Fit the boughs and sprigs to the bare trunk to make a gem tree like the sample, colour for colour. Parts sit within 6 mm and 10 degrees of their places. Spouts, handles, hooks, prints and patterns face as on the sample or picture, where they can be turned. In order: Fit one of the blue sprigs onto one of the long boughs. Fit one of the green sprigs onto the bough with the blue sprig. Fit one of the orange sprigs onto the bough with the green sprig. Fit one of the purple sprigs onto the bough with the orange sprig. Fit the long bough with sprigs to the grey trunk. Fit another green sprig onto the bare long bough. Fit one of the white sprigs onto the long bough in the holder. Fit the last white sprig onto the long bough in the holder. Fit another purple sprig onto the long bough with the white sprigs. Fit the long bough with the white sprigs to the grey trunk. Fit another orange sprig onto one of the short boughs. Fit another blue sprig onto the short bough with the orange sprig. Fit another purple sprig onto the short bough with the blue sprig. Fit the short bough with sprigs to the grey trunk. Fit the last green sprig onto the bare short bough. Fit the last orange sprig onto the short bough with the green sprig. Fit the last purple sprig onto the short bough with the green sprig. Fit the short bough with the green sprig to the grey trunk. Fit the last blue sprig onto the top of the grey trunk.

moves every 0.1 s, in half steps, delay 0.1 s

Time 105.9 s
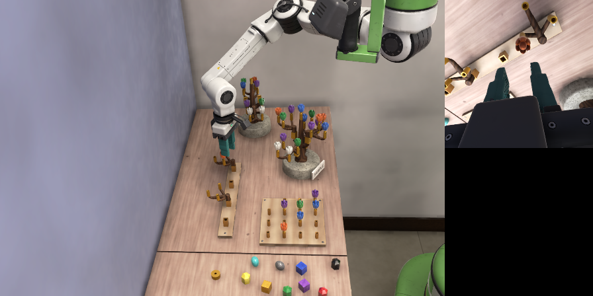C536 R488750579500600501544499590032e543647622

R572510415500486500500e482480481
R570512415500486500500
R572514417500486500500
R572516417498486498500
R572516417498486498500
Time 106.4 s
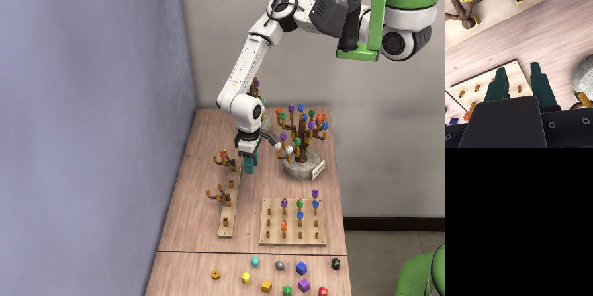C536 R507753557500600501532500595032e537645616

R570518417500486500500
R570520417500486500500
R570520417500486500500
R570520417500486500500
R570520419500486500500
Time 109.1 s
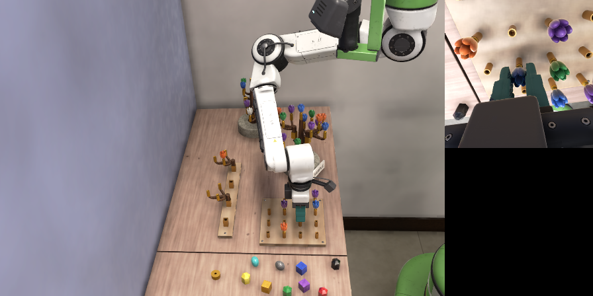C536 R538772521500600500511500599020e524663586

R500474500
R496450501
R486434502
R471430504
R444436513
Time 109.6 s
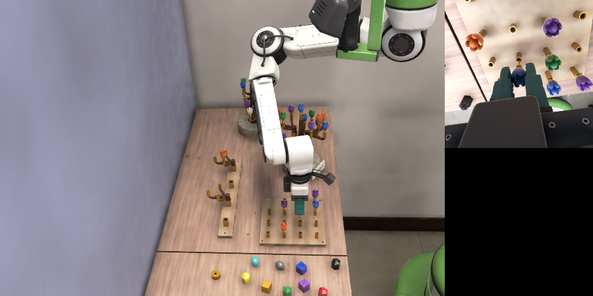C536 R536761522500600500511500599020e524653589

R418448523
R405460532
R402470539
R403476547
R406480556498500498500
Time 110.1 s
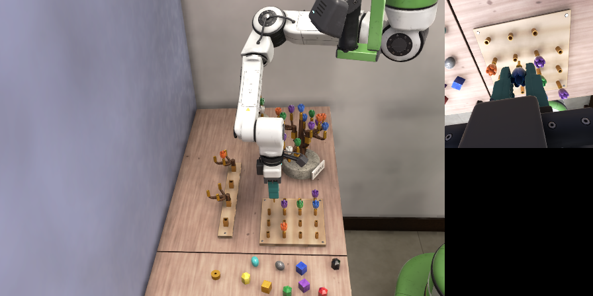C536 R514749529501600500511500599020e527645598

R411484563
R416488569
R421490574
R426492581
R434496588
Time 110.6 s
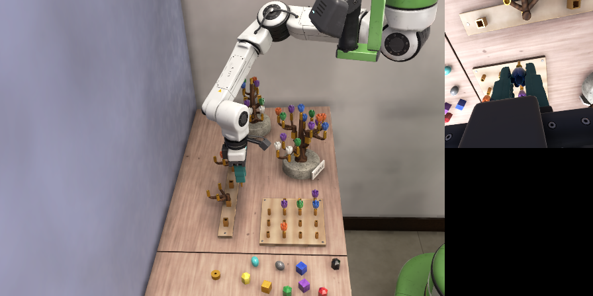C536 R491746547502600499511500599020e532646607

R439498591
R447500596500500500500
R452500599
R462504604
R470508605
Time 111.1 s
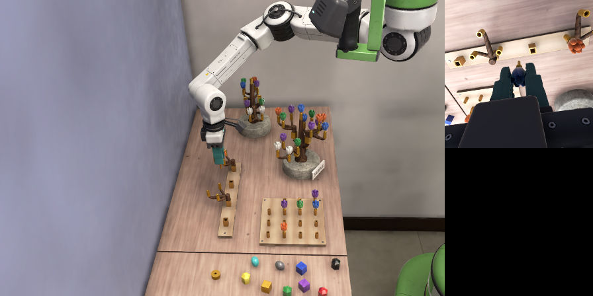C536 R476745572502600499511501599020e537651614

R478512604500500498500
R485516597
R494522574
R498524546
R499516522
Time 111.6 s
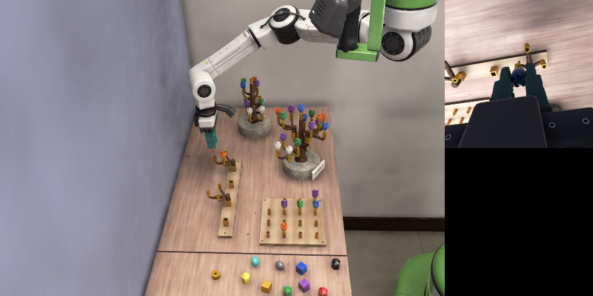C536 R471750595503600499511501599020e541657619

hold
hold
hold
R500516498502500500500
R500530498
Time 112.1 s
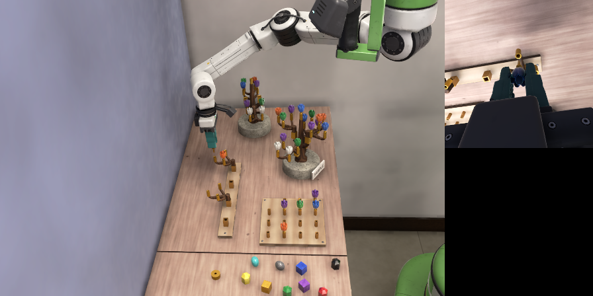C536 R471752597503600499511500599020e541658618

R500532498502500500500
R500522498
R500520498
R502524500
R502522500
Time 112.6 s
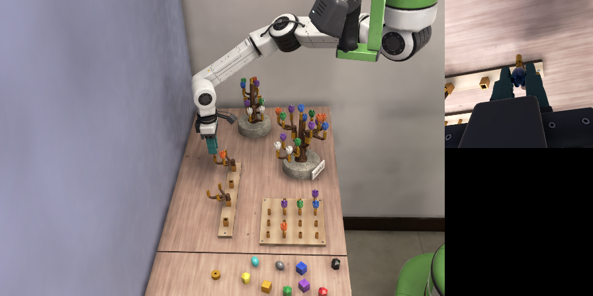C536 R471759597503600500511499599020e540663616

R502518500
hold
hold
R504500501500500502500
R504496501499500504512
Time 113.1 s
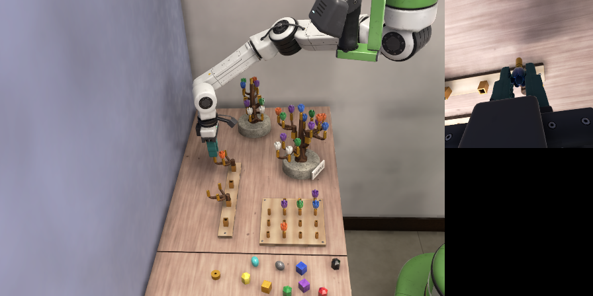C536 R471761597503600500511499599020e540664616

R502496500499500504500
hold
hold
hold
hold
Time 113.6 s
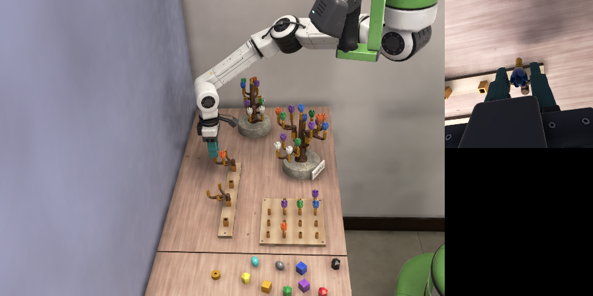C536 R471761597500600500511500599032e541663617

R500494500
R500472500
R502448498
R510424485
R522416471
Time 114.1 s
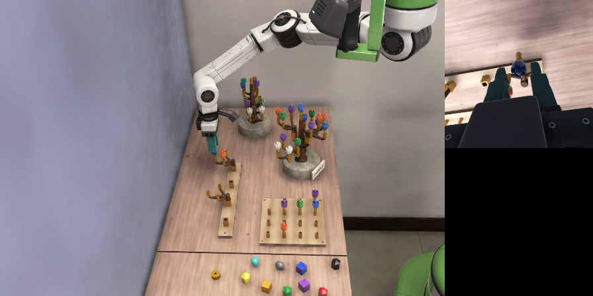C536 R472751596500600500511500599032e542656620

R541430449
R559454433
R571478423
R577494424
R583508424
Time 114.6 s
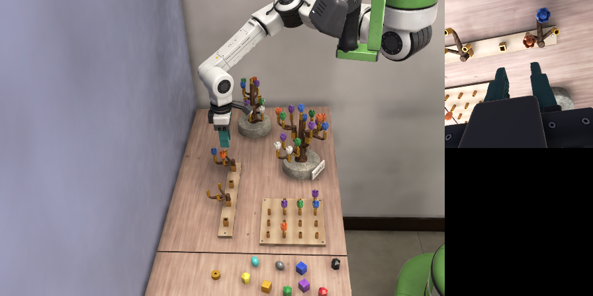C536 R488740579500600500511500599032e545643624

R585516427
R586522431e491488489
R587526435e488494486
R591530442
R592530444
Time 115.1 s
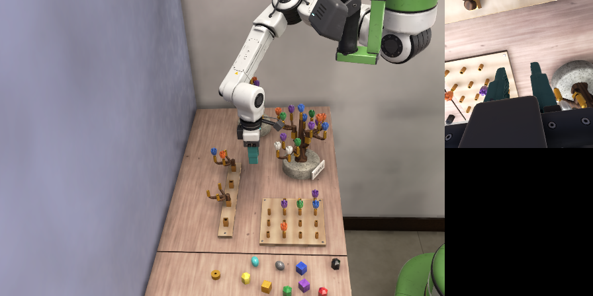C536 R511746562500600500511500599032e543641622

R594536446
R593534452500500500500
R595534454
R596536459
R596536463
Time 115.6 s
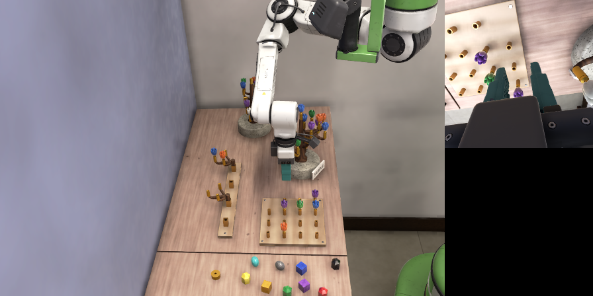C536 R536756549500600500511500599032e538648616

R591534470
R573526480
R554518487
R529508494
hold
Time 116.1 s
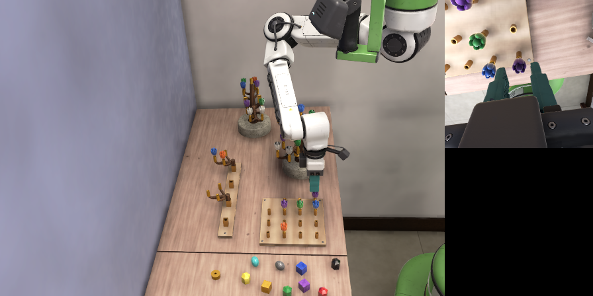C536 R553762544500600500511500599032e536659612

hold
hold
R500526500
R500548500
R500546500
R500530500e506528499
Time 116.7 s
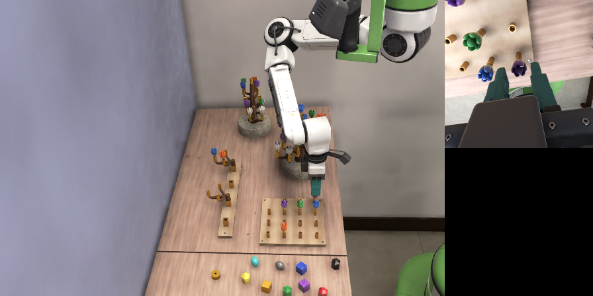C536 R553769544500600500511500599032e536664611

R500516500
hold
hold
R500498500500500500468
hold
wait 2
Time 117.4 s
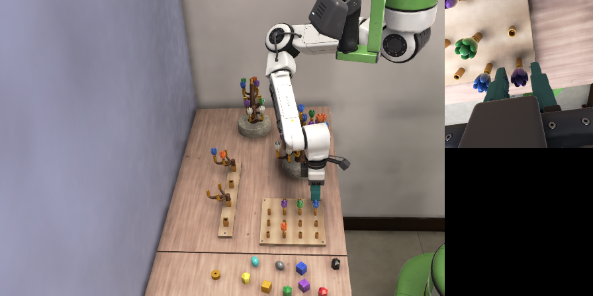C536 R553771544500600500511500599031e537666611

hold
hold
R500496500
R500476500
R500452500
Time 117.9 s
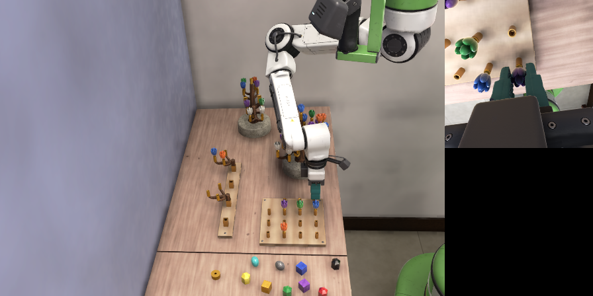C536 R553771544500600500511500599020e537665611

R492436503
R477430507
R451436518
R428448529
R412464539500500498500
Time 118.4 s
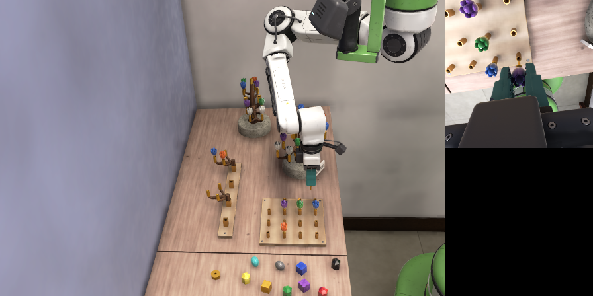C536 R546754547500600500511500599020e537647615

R409476546e524460530
R408484550
R410488554
R411490559500500500500
R415494563
